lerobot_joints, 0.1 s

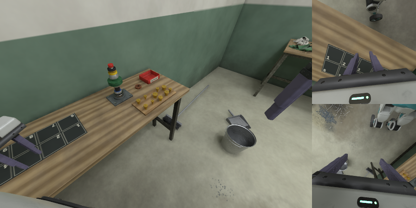R joints 133 59 -109 106 -64 102 -134, 399 -300 325, 0 0 -100, 0 100 0, 128. L joints 90 119 -97 126 86 -84 97, 216 505 107, 0 0 -100, -100 -1 0, 42. Torso joints 374. Base. Camera 150 17 547, 70 15 -70, 21 -98 0
{"right_j1.pos": 133.3, "right_j2.pos": 59.0, "right_j3.pos": -109.5, "right_j4.pos": 106.0, "right_j5.pos": -64.3, "right_j6.pos": 101.5, "right_j7.pos": -134.1, "right_grip.pos": 100, "left_j1.pos": 89.7, "left_j2.pos": 118.8, "left_j3.pos": -96.6, "left_j4.pos": 125.7, "left_j5.pos": 86.3, "left_j6.pos": -84.5, "left_j7.pos": 97.5, "left_grip.pos": 33, "t1.pos": 374.0, "forward.pos": 0.0, "left.pos": 0.0, "turn_left.pos": 0.0}

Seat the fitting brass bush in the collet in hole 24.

{"right_j1.pos": 133.4, "right_j2.pos": 59.2, "right_j3.pos": -109.5, "right_j4.pos": 105.9, "right_j5.pos": -64.3, "right_j6.pos": 101.7, "right_j7.pos": -134.3, "right_grip.pos": 100, "left_j1.pos": 89.7, "left_j2.pos": 118.7, "left_j3.pos": -96.5, "left_j4.pos": 125.8, "left_j5.pos": 86.2, "left_j6.pos": -84.5, "left_j7.pos": 97.7, "left_grip.pos": 33, "t1.pos": 374.0, "forward.pos": 46.8, "left.pos": -2.0, "turn_left.pos": -6.5}
